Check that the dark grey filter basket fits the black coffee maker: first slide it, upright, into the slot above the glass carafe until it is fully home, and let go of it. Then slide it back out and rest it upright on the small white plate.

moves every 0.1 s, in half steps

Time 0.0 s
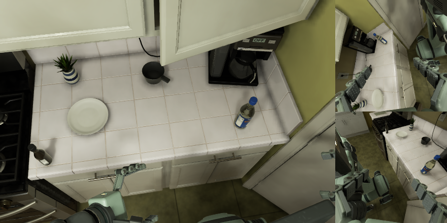C563 R611693301425564515537522590116e705723285 L492677285556568548524543413116e444698199

hold
Le495504507
Le488512515
Le486514521
L499506502498500499460e485518520
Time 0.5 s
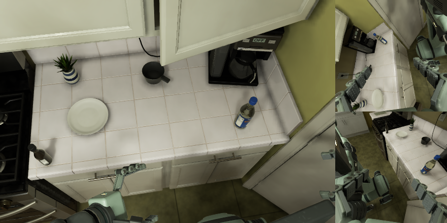C563 R610693301425564515537522590116e705723285 L492677285556568548524543413115e442700202

L499518510496496494460
L497536520491492489460
L497558533487486483460
L496574543482482479461
L496582549482480479500
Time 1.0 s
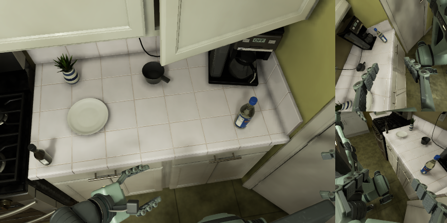C563 R611693301425564515537522590116e705723285 L491692294559565548540528413075e436711207

L498582554483478477500
L501580558484476478500
L502576562484474480500
L503574565485470482500
L505570565487468483500
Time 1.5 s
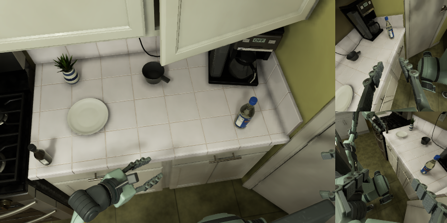C563 R611693301425564515537522590116e705723285 L492713310559560554564506423048e431740228

L506566570489468483500
L507562572490468486500
L509558573491466489500
L510554575493464491500e496478499
L509548577493464491500e498488525
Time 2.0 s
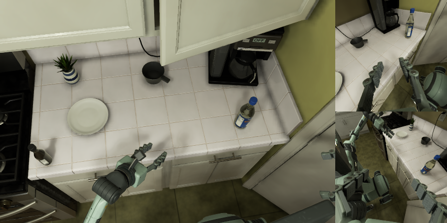C563 R611693301425564515537522590116e704723285 L494729331547558566585491447048e431743229

L509544577494464492500e503516552
L511540578496462494500
L513538579497462497500
L515534579498462499500
L515530579498462499500
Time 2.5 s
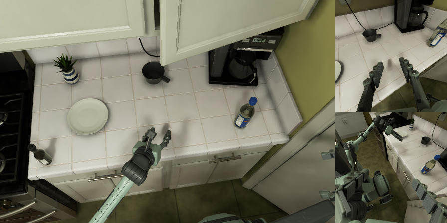C563 R610693301425564515537522590116e705723285 L498740352526559576597485480048e435751250

L515526579497462501500
L515524579497462503500
L513520579499462504500e547500597
L514518577500462506500
L514516575500462506500
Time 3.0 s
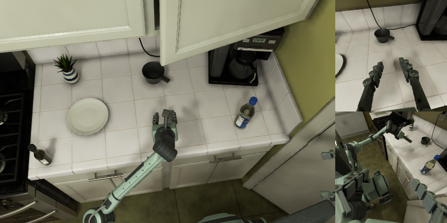C563 R610693301425564515537522590116e704723285 L502745374496561579598487514048e447755278

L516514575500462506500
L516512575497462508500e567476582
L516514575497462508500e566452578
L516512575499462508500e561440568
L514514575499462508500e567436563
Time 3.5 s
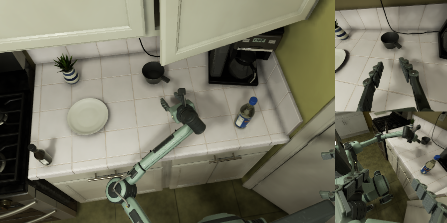C563 R610693301425564515537522590116e704723285 L508749395466561572588493548048e465746300

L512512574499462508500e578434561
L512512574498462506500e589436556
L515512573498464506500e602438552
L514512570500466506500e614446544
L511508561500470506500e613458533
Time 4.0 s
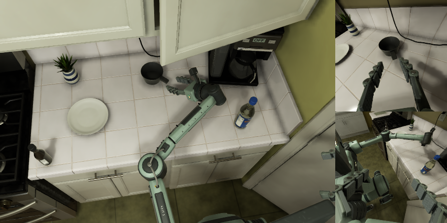C563 R611693301425565515537522590116e704723285 L513752415440558555567499574048e492730316

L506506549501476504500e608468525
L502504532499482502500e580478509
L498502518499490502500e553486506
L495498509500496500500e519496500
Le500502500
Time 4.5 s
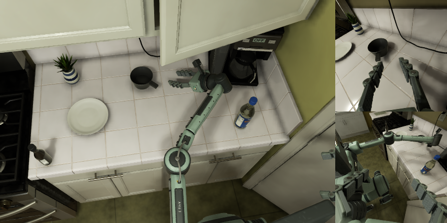C563 R611693301425564515537522590116e704723285 L514753421433558547558500582048e512725319

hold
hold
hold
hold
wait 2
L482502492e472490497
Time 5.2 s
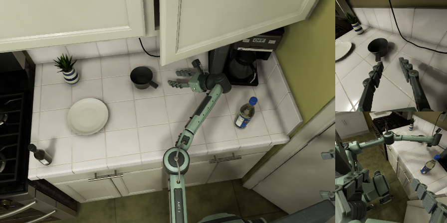C563 R611693301425564515537522590116e705723285 L514753421433558547558500582048e512725319

L462506482e443484493
L443510476500502500500
L439510475
L446516484
L460520494
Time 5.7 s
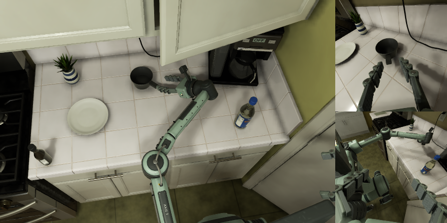C563 R610693301425564515537522590116e705723285 L500756416434557548559500581048e493724316

L472526503500500500500
L476528509
L481528512
L483526513
L485526512
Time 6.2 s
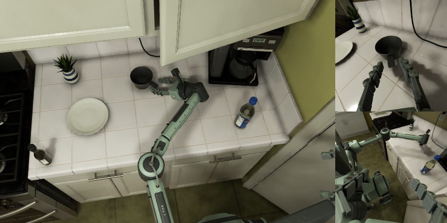C563 R610693301425564515537522590116e705723285 L494763418434557548559500581048e491728315

L487522508
L492512504
hold
hold
L500500500500500500460
L500500500500500500460
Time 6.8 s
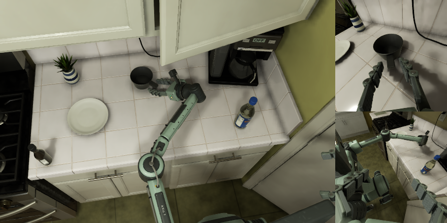C563 R610693301425564515537522590116e705723285 L492766419434557548559500581048e491729315

L500500500500500500460
L500500500500500500460
L500500500500500500462
hold
hold
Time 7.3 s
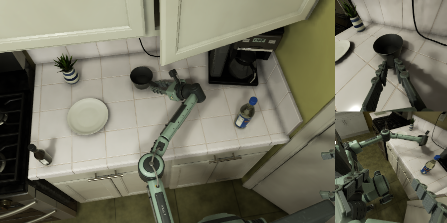C563 R611693301425564515537522590116e705723285 L492766419434557548559500581020e491729315

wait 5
L502500501
hold
L502500501
hold
hold
L501484492500506500500
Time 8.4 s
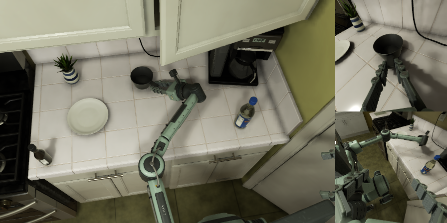C563 R611693301425564515537522590116e705723285 L492766419434557548559500581020e491729315

L501464484500512500500
L507440473500520500500
L519428462500526500500
L536422457500528500500
L550426458498530499500
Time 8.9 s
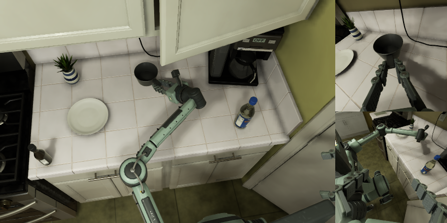C563 R610693301425564515537522590116e705723285 L497751411445557561574499567020e476721309

L567434460497530501500
L577440461500530500500
L581444462500530500500
L582444465500530500500
L583444463500530500500
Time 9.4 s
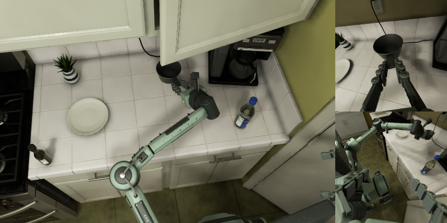C563 R610693301425564515537522590116e705723285 L517734400464557574590500544020e472714305

L585446464500530500500
L586450466500528500500
L589456469500526500500
L592462473500526500500e527474507
L594470480500524500500e533476509
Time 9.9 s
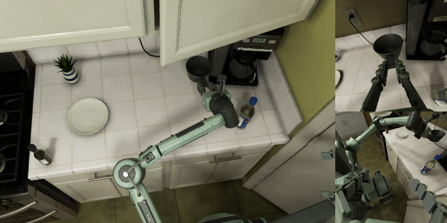C563 R610693301425564515537522590116e704723285 L541721391485558580598500519020e477707306

L590478485502520501500
L586486490502518501500
L587494494501516498500
L587500498501514498500
L586506502502512501500
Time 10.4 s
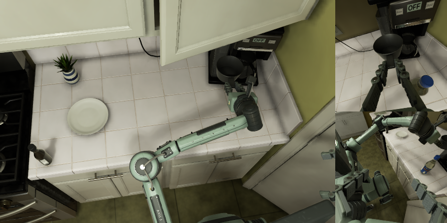C563 R610693301425564515537522590116e704723285 L565718389498558582600500503020e490705311

L583510503502510501500
L576510505501508498500
L566510506501508498500
L547508504
L531506502502504501500
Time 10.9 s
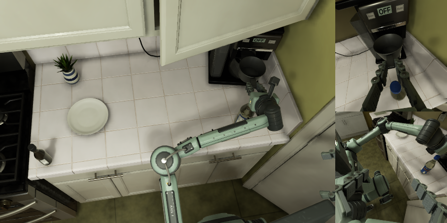C563 R611693301425564515537522590116e704723285 L584721391504558582600500495020e504705314

L515502499
hold
hold
hold
L500502517500498500500
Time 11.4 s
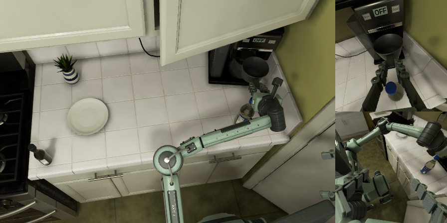C563 R611693301425564515537522590116e704723285 L586721391505557582600500494020e505705315

L502504532
L504506544
L505502548
L502498549
L505498548
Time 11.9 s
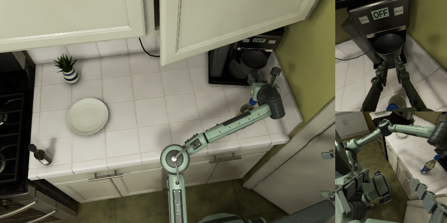C563 R610693301425564515537522590116e704723285 L587722402504558581600500495020e511707316

L504498550
L504500550
L502500549
L502500549
L504500550503500499500
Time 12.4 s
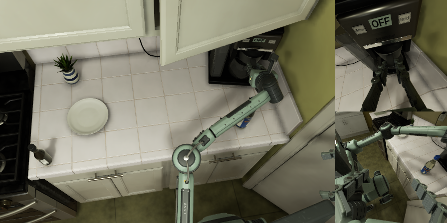C563 R610693301425564515537522590116e704723285 L587722416504558581600500495020e520708316

L505500548
L505500542
L503500533
L502500524
L502500518
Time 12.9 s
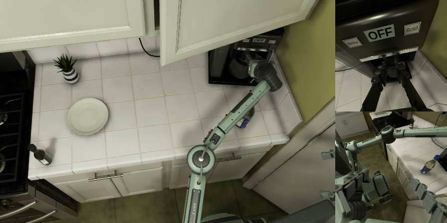C563 R610693301425564515537522590116e704723285 L588723427504557582600500495020e530710316

L501500515
L502500513
L501500509
hold
hold
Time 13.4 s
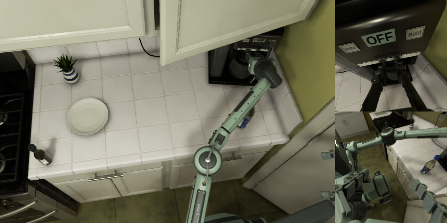C563 R610693301425564515537522590116e704723285 L589723429504557582600500495020e535710315

L497500501500500500540
L498500499500500500540
L498500499500500500540
L500500500500500500540
L500500500500500500540
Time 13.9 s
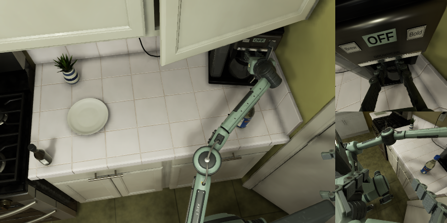C563 R611693301425564515537522590116e704723285 L588723429504557582600500495033e534710315

L502500501500500500540
L500500500500500500530
hold
hold
hold
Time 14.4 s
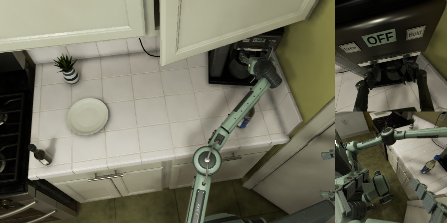C563 R611693301425564515537522590116e704723285 L588723429504557582600500495070e534710315

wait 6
L500500500500500500460
L500500500500500500460
L500500500500500500460
hold
L500500500500500500460
L500500500500500500460
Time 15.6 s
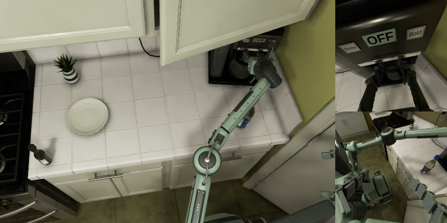C563 R611693301425564515537522590116e704723285 L588723429504557582600500495034e534710315

L500500500500500500460
hold
hold
hold
hold
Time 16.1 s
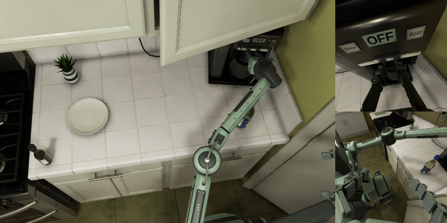C563 R611693301425564515537522590116e704723285 L588723429504557582600500495020e534710315

hold
hold
L501500503
L501500504
hold
hold
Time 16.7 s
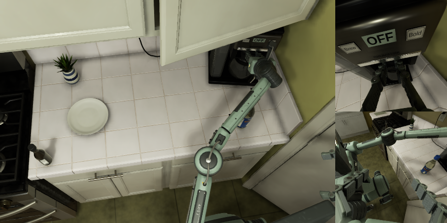C563 R610693301425564515537522590116e704723285 L588723429504558582600500496020e535710315

L499498489
L498496474
L496494456
L495496441
L495498435
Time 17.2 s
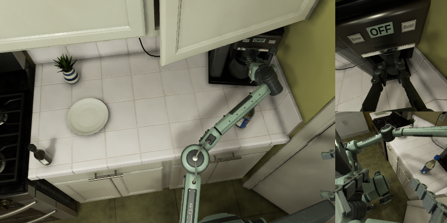C563 R611693301425564515537522590116e704723285 L588722420504557582600500495020e523709316

L496498433
L496498431
L496498431
L494498432
L493496434
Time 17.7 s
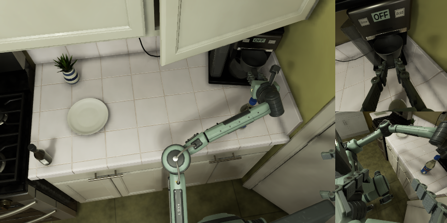C563 R611693301425564515537522590116e704723285 L587722402504557582600500495020e510707316

L481494438
L463488447
L433482466498498499500
L408478485498496499500
L394478495500494500500
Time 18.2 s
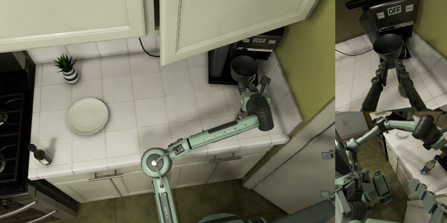C563 R611693301425564515537522590116e704723285 L573719390503557582600500496020e494705312

L391482496500492500500
L392490494499492502500
L391500492499492502500e418504461
L392508488500492500500
L393512484500492500500
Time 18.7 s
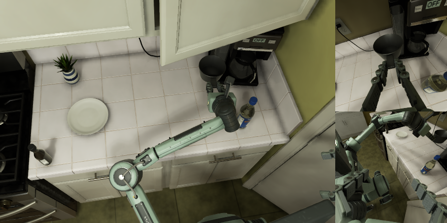C563 R610693301425564515537522590116e705723285 L543717388498557582600500503020e472707302

L394520482500492500500
L394520482500492500500
L394522482497490501500
L396522483499490502500
L396522483500492500500
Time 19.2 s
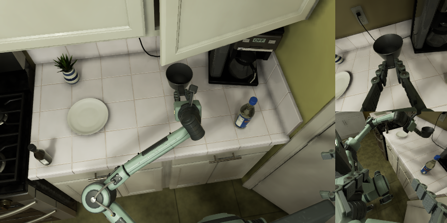C563 R611693301425564515537522590116e705723285 L514723382491557581599500511020e453715288

L394522482500492500500e446518435
L395522480500490500500
L396522481500490500500
L396522483500492500500
L396522483500492500500
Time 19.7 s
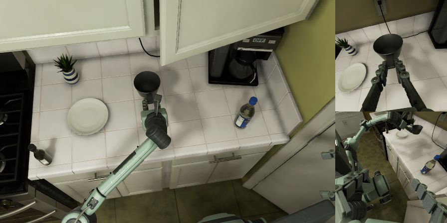C563 R610693301425564515537522590116e704723285 L485729377485558580598500518020e439721269

L396522481500490500500
L395522480499490502500e474512434
L394524482499490502500e477508433
L396526483502492501500e482512437
L398534482500492500500
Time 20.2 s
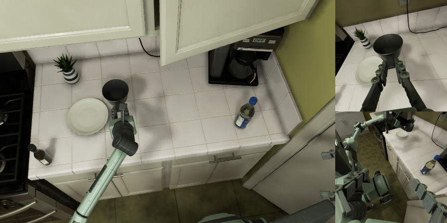C563 R611693301425564515537522590116e704723285 L457736372478557579596500526020e433726251

L401540481500490500500
L407546482500490500500
L412554484500490500500
L429556486502492501500
L446552490501494503500
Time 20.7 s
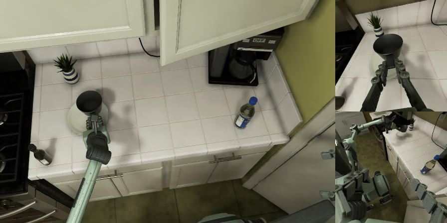C563 R610693301425564515537522590116e704723285 L432749367472557577594500534020e430730239

L467540493499496502500
L480528495500496500500
L491514497
hold
hold
hold
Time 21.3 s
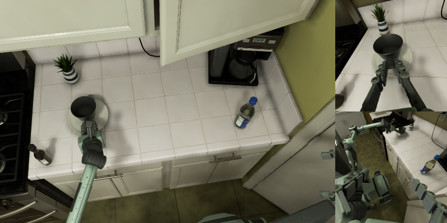C563 R610693301425564515537522590116e704723285 L427756366470557576593500537020e430731236

hold
L501512498
L501526496
L501534496
L501532496
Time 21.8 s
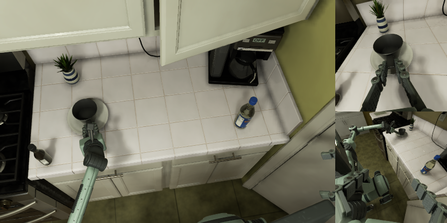C563 R610693301425564515537522590116e704723285 L427762365470557576593500537020e430732235

L501524498
L501518498
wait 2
L500502500
hold
L500502500500500500536
hold
